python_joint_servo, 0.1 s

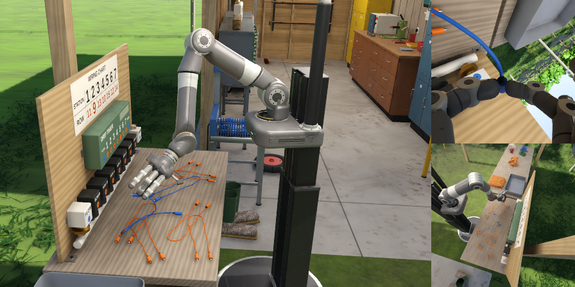R joints 2 51 26 121 3 -48 -51, 641 306 218, 66 51 -54, -9 77 63, 6, tips 0 -16 159, 30 94 177, 0 13 161, -30 95 176. Torso joints 944. Base. Camera 589 1739 1005, -15 -91 -38, -99 15 3
arm.servo_j([0.027, 0.893, 0.455, 2.114, 0.046, -0.834, -0.883])
arm.gripper.move(0.006)
arm.move_thumb(0.000, -0.016, 0.159)
arm.move_index(0.030, 0.094, 0.177)
arm.move_middle(0.000, 0.013, 0.161)
arm.move_ring(-0.030, 0.095, 0.176)
torso.move(0.944)
base.move(0.000, 0.000, 0.000)

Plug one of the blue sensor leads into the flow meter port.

arm.servo_j([-0.129, 0.993, 0.381, 1.946, 0.254, -0.765, -0.939])
arm.gripper.move(0.000)
arm.move_thumb(0.000, 0.006, 0.143)
arm.move_index(0.030, 0.093, 0.177)
arm.move_middle(0.000, -0.022, 0.133)
arm.move_ring(-0.030, 0.094, 0.177)
